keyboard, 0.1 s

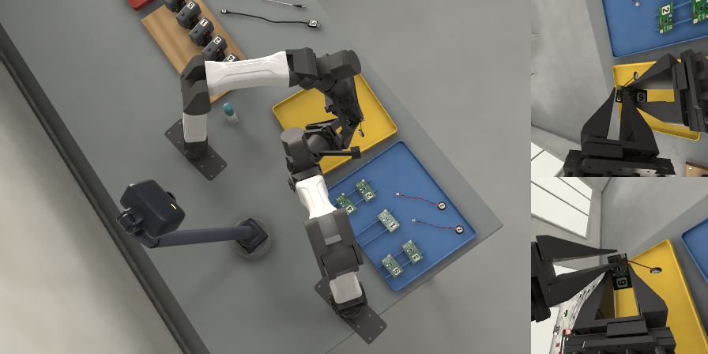R 16 1674 646, 56 36 75, 43 64 -63, 29. L 30 1652 646, 48 88 -2, -87 47 -13, 14. Camera 1834, -11 95 29, 99 12 0

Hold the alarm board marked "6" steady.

R> x10 L> x8
